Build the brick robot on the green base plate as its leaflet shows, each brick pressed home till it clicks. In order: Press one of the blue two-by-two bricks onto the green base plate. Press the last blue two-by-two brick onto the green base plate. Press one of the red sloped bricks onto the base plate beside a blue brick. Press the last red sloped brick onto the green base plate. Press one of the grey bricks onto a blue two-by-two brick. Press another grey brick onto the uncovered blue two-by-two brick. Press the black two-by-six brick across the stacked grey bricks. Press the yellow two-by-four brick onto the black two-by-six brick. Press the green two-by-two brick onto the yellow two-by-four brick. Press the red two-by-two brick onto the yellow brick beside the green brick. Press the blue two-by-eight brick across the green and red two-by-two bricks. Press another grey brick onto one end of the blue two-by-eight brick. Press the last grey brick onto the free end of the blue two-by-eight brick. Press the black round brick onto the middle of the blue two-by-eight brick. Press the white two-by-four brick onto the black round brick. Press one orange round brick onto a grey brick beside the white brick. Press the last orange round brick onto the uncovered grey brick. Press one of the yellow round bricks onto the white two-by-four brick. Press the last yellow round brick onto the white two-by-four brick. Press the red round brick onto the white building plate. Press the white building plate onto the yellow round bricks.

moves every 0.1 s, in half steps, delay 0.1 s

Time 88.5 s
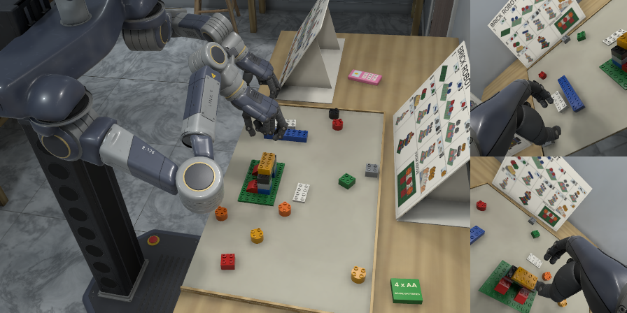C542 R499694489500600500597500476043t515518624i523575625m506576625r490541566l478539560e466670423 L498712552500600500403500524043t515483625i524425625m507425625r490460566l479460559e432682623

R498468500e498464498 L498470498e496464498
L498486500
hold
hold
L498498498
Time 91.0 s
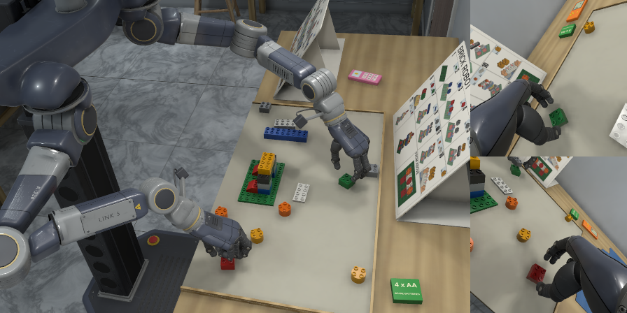C542 R473730425500600500600500496043t515518624i523575625m506576625r490541566l478539560e382667381 L551730484499600500431499573043t515483625i524425625m507425625r490460566l479461559e492676570

L498498504500500498500
L498498504
hold
hold
R500498502 L500498502
R500498504 L500496504
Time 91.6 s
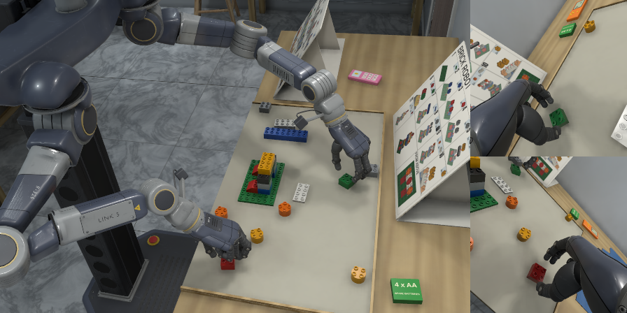C542 R473730425500600500600500496043t515518624i523575625m506576625r490541566l478539560e382667381 L551730484500600500431500573043t515483625i524425625m507425625r490460566l479461560e492676570

hold
L498498502
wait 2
L498514502
L498530502
L498532502
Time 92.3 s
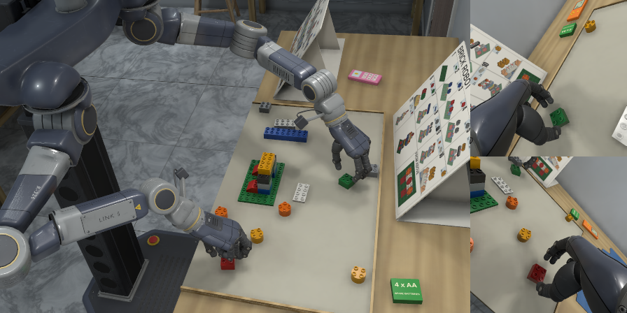C542 R473730425500600500600500495043t515518624i523575625m506576625r490541566l478539560e382667381 L551732485500600500431500573043t515483625i524425625m507425625r490460566l479461560e491678570

L498526502
hold
L498502502
hold
hold
L498500502t500494500i500504501m500504501
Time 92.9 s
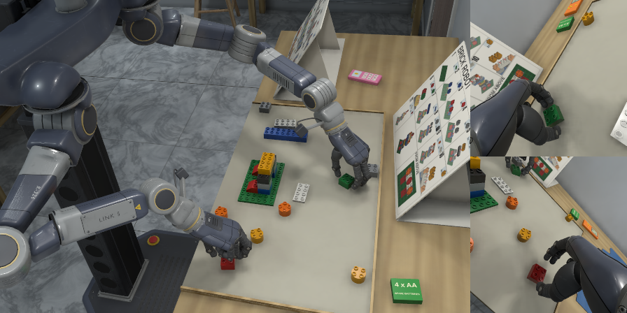C542 R473730425500600500600500495043t515518624i523575625m506576625r490541566l478539560e382667381 L551737485500600500431500573043t515483625i524425625m507425625r490460566l479461560e491680569

L498502502
L500502502i500505500m500505500
L500502502t500495500i500507500m500506500
Lt500495500i500507500m500506500
L498500500t500495500i500506500m500505500
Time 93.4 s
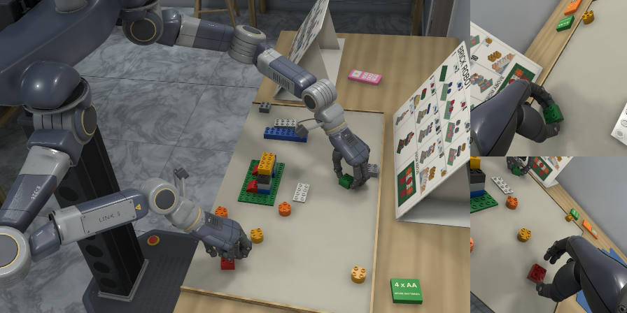C542 R473730425500600500600500495043t515518624i523575625m506576625r490541566l478539560e382667381 L552737485500600500431500573029t515476625i524432626m507432626r490460566l479461560e490680569

Lt501493499i499504499m499503499l500500499
L496496502t502479494i499510497m499508496r500500497l500499498
L496480502t504467487i498515494m499514493l501500497
L494460502t504464485i498518494m499516493r500500497l501499497e508478507
L474444504500494500500t504465485i497520493m499518493r500500497
L450436503500486500500r500500497l501500498
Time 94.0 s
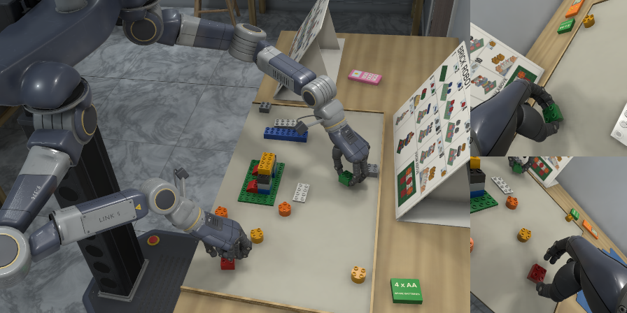C542 R473730425500600500600500496043t515518624i523575625m506576625r490541566l478539560e383667381 L551732485500600500431500572025t515473624i524433625m506433625r490460563l479461557e491677572

L422446503500476500500t504466486r500500497l500500498
L400458504500470500500r500500497l500500498e494498524
L392466503500468500500
L392466503502468500500r500499497l500499498
L392466503502468502500e503506484
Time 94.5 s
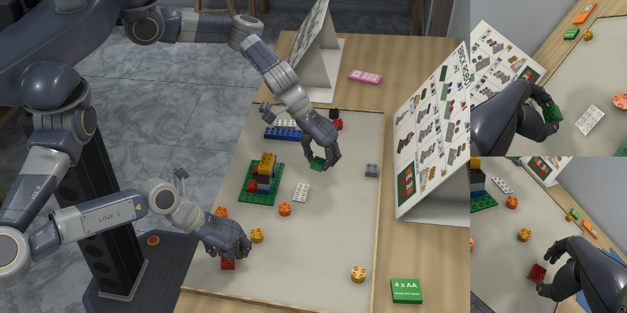C542 R473730425500600500600500495043t515518624i523575625m506576625r490541566l478539560e383667381 L527719485501600499415501553025t515473624i523433625m506433625r490460559l479460554e489677577

L392468505500468502500e506504474
L402474504500472502500t503465486r500499499l500499498e508506463
L416484503502476502500e509506457
L440500502502482502500
L464512500502490502500r499499499
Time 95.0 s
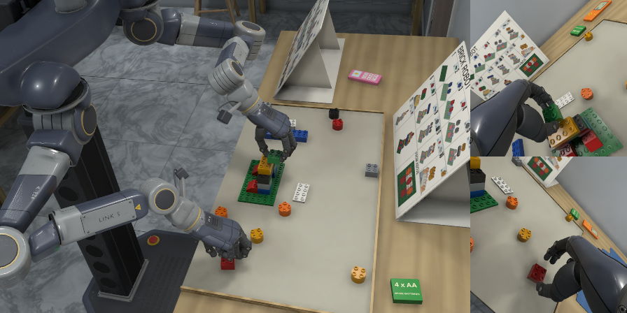C542 R473730425500600500600500495043t515518624i523575625m506576625r490541566l478539560e383667381 L501712486500600499404501529025t514473624i523433625m506433625r490459557l478459551e491679569

L484512501
L494504502
L498500502500500500500
hold
R498502502
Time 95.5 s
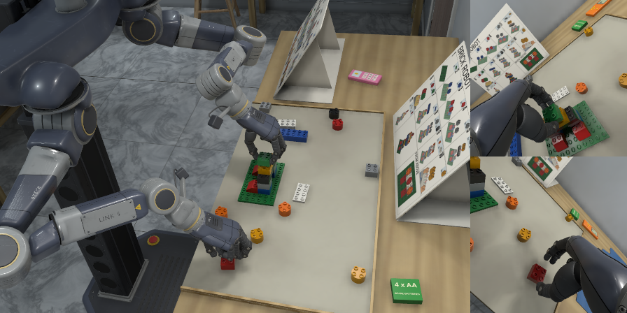C542 R473730425500600500600500496043t515518624i523575625m506576625r490541566l478539560e383667381 L498714486500600500404500526025t514473624i523433625m506433625r490458556l478459551e491680568

R498514502 L498502502
R498526502 L498506502
R498528502 L498506502
R498524504 L498506502
R498514502 L498506502
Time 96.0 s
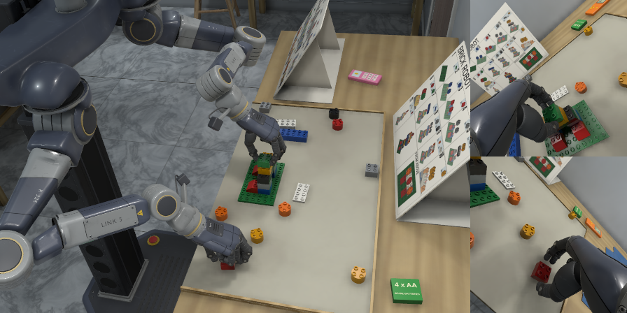C542 R473736426500600500600500496043t515518624i523575625m506576625r490541566l478539560e382672383 L498716486500600500404500526025t514473624i523433625m506433625r490458556l478459551e490681568

L498506502
L498510502
L498514502500502500500
L498516502
L498518502
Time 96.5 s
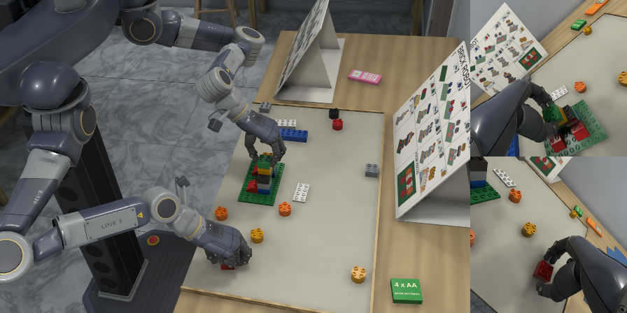C542 R473737426500600500600500496043t515518624i523575625m506576625r490541566l478539560e382672383 L498717486500600500404500527025t514473624i523433625m506433625r490458556l478459551e490682569

L498516502
hold
hold
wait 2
R502500500
hold
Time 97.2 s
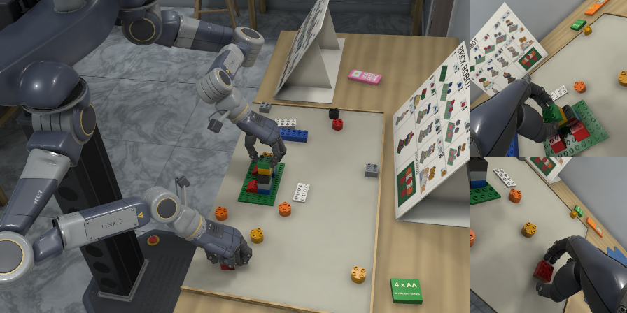C542 R473737425500600500600500495043t515518624i523575625m506576625r490541566l478539560e382672383 L498717486501600499404501527025t514474624i523433625m505433625r490458556l478459551e489682569

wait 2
Rt500505500i500496500m500495500 L498512502t502481495i499510498m500509497
R500500502 L498510502t500501500i500501500m500501500
R500502502t500505500i500496500m500495500 L498508502t500501500i500499500m500499500
Rt500504500i500496500m500495500 L496506502t500502500i500497500m500497500
R498500502t500504500i500496500m500495500 L496500502t500502500i500496500m500496500
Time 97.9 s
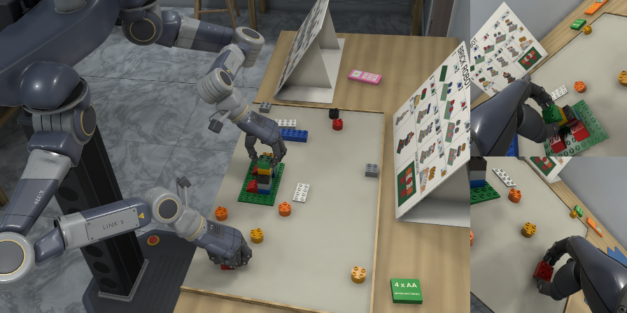C542 R473737425500600500600500496034t515522624i523571625m506571625r490541566l478539560e382672383 L498718486500600500404500527029t514476625i523432626m506432625r490458556l478459551e489682569

Rt500504500i500496500m500495500 L496490502t500508500i500492500m500492500r500501502l500501501
Rt500499500i500496500m500501500 L498472504t501507500r501503503l501503503e508484498
R498496502t500501500i501500500m500499500 L499460512t501504500i500496500r500501506l501502505e510478503
R498476502t501515497i500495499m500493498r500500499l501501499 L499468548500498500500m501499500r500501504e495488540
R500452504t503529491i499489497m499487495r500500497l501500497 L499486586r500500503e471500584
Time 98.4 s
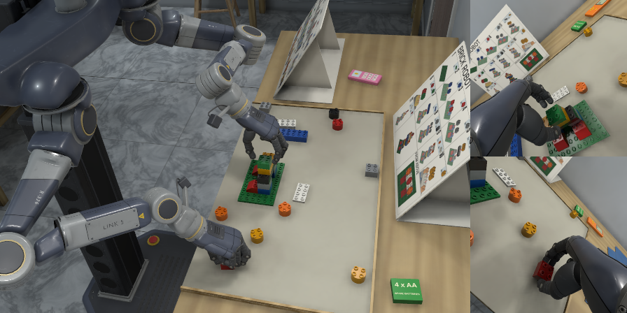C542 R473737425500600500600500495030t515523625i524568625m506568626r490541566l478539560e382671383 L498712488500600500404500527044t515483624i523424626m506424625r490460561l479461555e490679573

R503426514t504536486i498484495m499483493l501500497 L499506610r500500502l500499503e447506616
R508410530500502500500t503534486i498483494m499483492r500500497l501500497e541458481 L497520618r500500502e424506629
R522422563500504500500t503534486i497482494m499481492r500500497l501500497e589486484 L500526620500498500500r500500502l500500503e404500630
R536446594500508500500e642518497 L500526620r500500502e384492626
R543458610500510500500r500500497l500500498e673526517 L502526620r500500502e367480615
